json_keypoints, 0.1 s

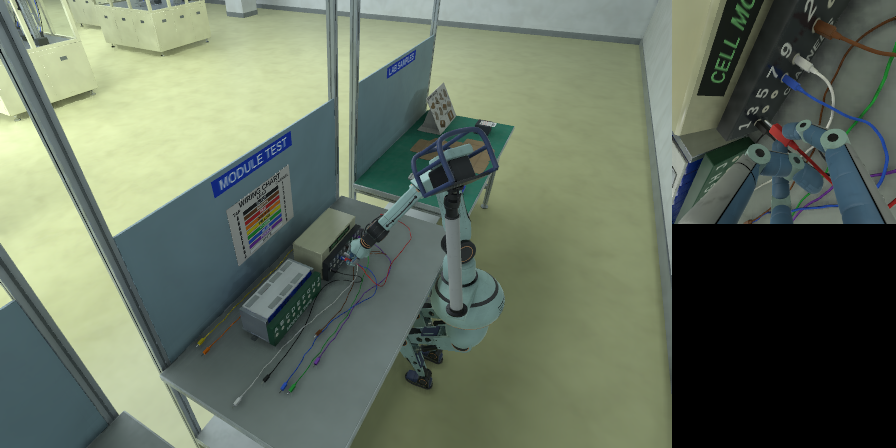R 382 250 111, 52 2 -85, -85 -4 -52, 18, tips 0 28 102, 11 0 143, -11 1 143. Base. Camera -255 1433 1350, 41 -68 -61, -86 -50 -1
{"arm": {"points": [320.0, 247.6, 213.8, 398.6, 250.4, 121.1, 366.3, 248.9, 101.4], "thumb": [0.0, 28.5, 102.3], "index": [11.3, 0.2, 143.3], "middle": [-11.0, 0.8, 142.9]}, "base": [0.0, 0.0, 0.000]}

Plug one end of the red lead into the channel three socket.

{"arm": {"points": [332.1, 260.5, 178.5, 404.8, 263.7, 82.4, 385.1, 262.8, 70.2], "thumb": [0.0, 28.4, 102.3], "index": [-5.6, -1.1, 134.6], "middle": [5.9, -1.5, 134.0]}}
